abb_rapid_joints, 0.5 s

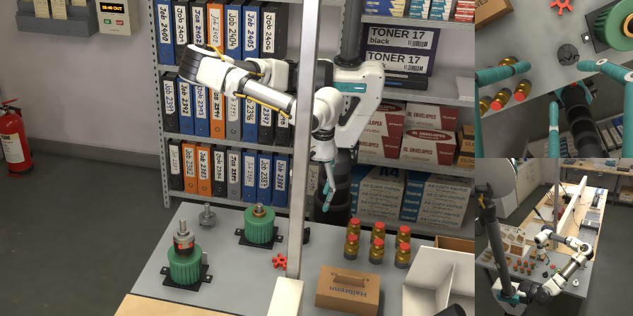R joints -56 143 69 111 -68 81 38, 427 -76 159, 0 0 -100, -87 -49 0, 78, tips 0 -45 199, 39 23 199, -39 22 199. Torso joints 316. Base. Camera 1693 -119 1077, -84 -12 -53, -14 99 0
MoveAbsJ [-56.1,142.6,69.1,111.2,-68.2,80.8,38.1], vmax, fine, tool0;
g_MoveTo 77.5;
Set_thumb [0.0,-45.2,199.0];
Set_index [39.3,22.7,199.4];
Set_middle [-38.9,22.5,199.4];
Set_torso [316.4];
Set_base [0.0,0.0,0.0];

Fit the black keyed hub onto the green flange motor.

MoveAbsJ [-55.7,141.3,66.6,112.9,-69.1,78.6,42.9], vmax, fine, tool0;
g_MoveTo 77.9;
Set_thumb [0.0,-44.7,199.0];
Set_index [39.6,22.8,199.4];
Set_middle [-38.6,22.3,199.4];
Set_base [0.0,-0.5,0.0];
